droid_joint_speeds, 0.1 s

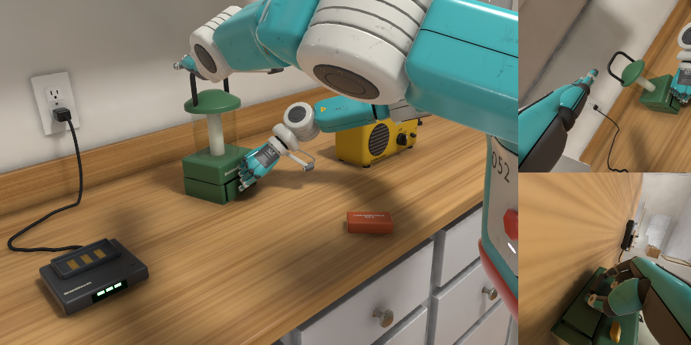R joints 32 66 -37 64 -58 38 60, 402 -372 24, 61 -28 -74, 41 91 0, 15, tips 11 13 82, 9 47 83, 4 29 44, -7 26 39, -14 26 36. L joints 117 -10 -117 56 -28 16 152, 415 -198 243, 21 -43 -88, -38 79 -48, 19, tips 37 -69 49, 18 -94 64, 2 -101 67, -11 -95 64, -26 -80 58. Torso joints 430. Camera 280 430 390, 11 -92 -39, -99 -9 -7

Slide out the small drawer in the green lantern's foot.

[-0.15, 0.21, -0.23, 0.78, -0.21, -0.45, 0.48, 1.00, 0.000, 0.000, 0.000, 0.000, 0.000, 0.000, 0.000, 0.000, 0.000, 0.000, 0.000, 0.000, 0.000, 0.000, 0.000, -0.01, -0.01, 0.00, -0.02, 0.00, 0.01, 0.00, 0.70, 0.000, 0.000, 0.000, 0.000, 0.000, 0.000, 0.000, 0.000, 0.000, 0.000, 0.000, 0.000, 0.000, 0.000, 0.000, 0.000]
